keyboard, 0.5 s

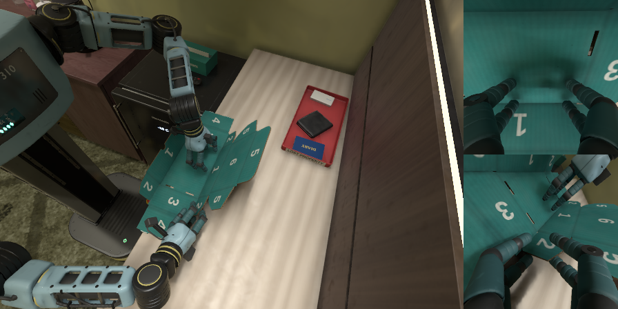R -84 634 204, 23 50 83, 66 -71 24, 24, tips 19 -20 131, 19 20 131, -19 20 131, -19 -20 131. L -61 653 403, 19 98 -7, 36 0 93, 68, tips 18 42 131, 19 -42 131, -19 -42 131, -19 41 131. Base. Camera 1534, 4 84 54, 100 -4 0

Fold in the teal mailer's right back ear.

R> a33 r17 w31 x1 L> x15
